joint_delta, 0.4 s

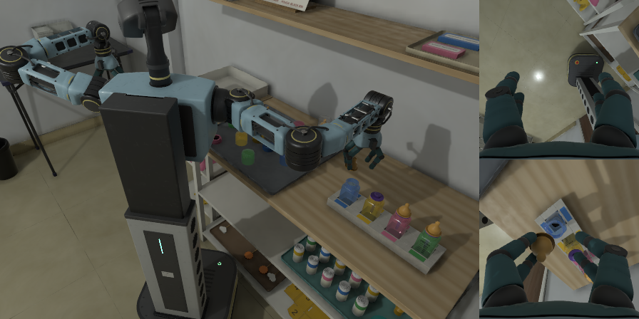R joints 89 140 -84 102 91 -95 39, 99 -644 202, -1 -1 -100, 22 -97 1, 55, tips 18 -40 130, 19 31 131, -19 32 131, -19 -42 130. L joints 21 107 -2 129 -66 95 -54, 328 341 289, 0 0 -100, 0 -100 0, 112, tips 19 66 131, 19 -66 131, -19 -66 131, -19 66 131. Torso joints 722. Base. Camera -808 -388 893, 77 13 -62, 17 -99 0

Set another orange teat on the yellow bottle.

R508457465676499530549481t500510500i500491500m500491500r500512501 L499501503498502501499500 T499 B500500500
